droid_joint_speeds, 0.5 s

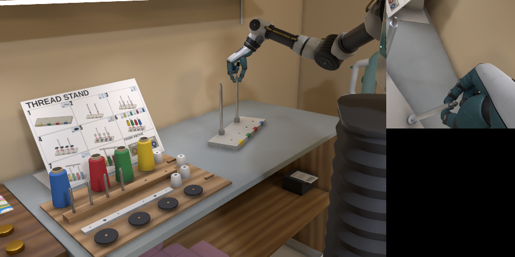R joints 34 52 70 62 -78 -28, 509 -575 213, -1 0 -100, 98 22 -1, 0, tips 14 35 123, 17 57 125, 7 43 71, -10 40 63, -21 39 57. Torso joints 452. Base. Camera 232 861 523, 30 -89 -34, -95 -30 -5

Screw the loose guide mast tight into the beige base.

[-0.15, -0.31, 0.38, -1.38, -0.20, 1.92, 1.00, 0.002, 0.001, 0.002, -0.001, -0.002, 0.001, 0.000, 0.000, -0.008, 0.000, 0.000, -0.008, -0.001, 0.002, -0.008, 0.000, 0.000, 0.000, 0.000]
